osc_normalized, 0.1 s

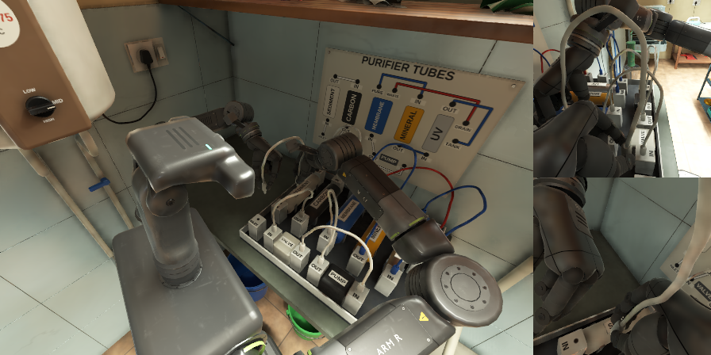R 423 151 1098, -17 21 -96, 58 81 8, 6, tips 14 37 124, 24 57 125, 6 58 125, -10 43 56, -22 42 50. L 312 171 1112, -40 -38 -83, -63 78 -6, 2, tips 15 -35 125, 16 -58 126, 7 -45 63, -10 -44 56, -22 -42 51. Base. Camera 28 -249 1569, 43 63 -65, 82 -57 0

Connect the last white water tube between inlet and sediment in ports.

[0.003, -0.005, -0.047, 0.004, -0.007, 0.034, 1.00, 0.000, 0.000, 0.000, 0.000, 0.000, 0.000, 0.000, 0.000, 0.000, 0.000, 0.000, 0.000, 0.000, 0.000, 0.000, -0.019, -0.007, -0.108, 0.006, -0.004, -0.067, 1.00, 0.000, 0.000, 0.000, 0.000, -0.006, 0.003, 0.000, 0.000, 0.000, 0.000, 0.000, 0.000, 0.000, 0.000, 0.000, 0.000, 0.000, 0.000]
